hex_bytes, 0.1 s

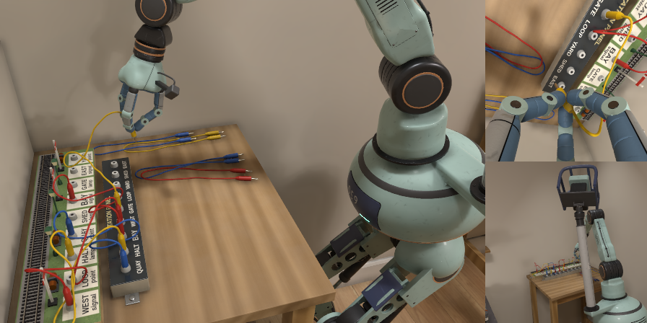R -230 462 838, -30 95 -12, -91 -32 -28, 6, tips 0 -10 145, 9 4 145, -12 6 146. Base. Camera 612, 0 55 83, 100 0 0

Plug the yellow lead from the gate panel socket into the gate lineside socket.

82C9078697807EE855FFF800800800800800800800800800800800800
